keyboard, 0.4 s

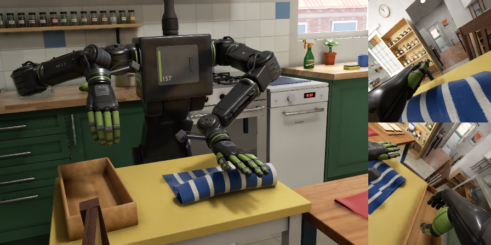R -200 242 869, 0 100 1, 30 1 -95, 52, tips 15 14 124, 21 80 125, 4 80 125, -13 81 122, -28 83 110. L 107 371 788, 10 85 -51, -37 51 78, 30, tips 55 -104 74, 27 -144 97, 4 -153 102, -18 -145 97, -39 -120 89. Base. Camera 395, -1 24 97, 100 5 0

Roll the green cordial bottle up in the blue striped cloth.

L> f27 x1
